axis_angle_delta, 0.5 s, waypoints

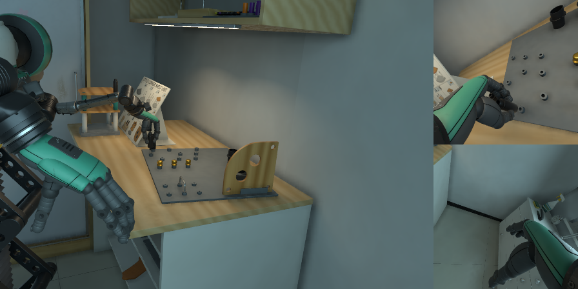R 402 -548 1035, 0 0 -100, 100 0 0, 96, tips 15 -12 123, 21 106 124, 4 106 125, -13 107 122, -28 104 102. L 432 416 877, 3 4 -100, -72 -70 -5, 15, tips 15 -30 124, 24 -59 125, 6 -60 125, -10 -41 57, -22 -41 52. Base. Camera 520 -1010 1303, 12 95 -29, 99 -10 8

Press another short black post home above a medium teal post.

right position: 0.0 0.0 0.0
left position: -5.3 3.9 9.1; rotation: -0.06 0.06 1.00 2.5; gripper: 0.0; thumb: 0.1 -1.3 -0.3; index: -0.2 0.7 -0.2; middle: 0.0 0.4 -0.1; ring: 0.0 -0.3 -0.2; little: 0.0 0.0 0.0
base: 0.0 0.0 0.0
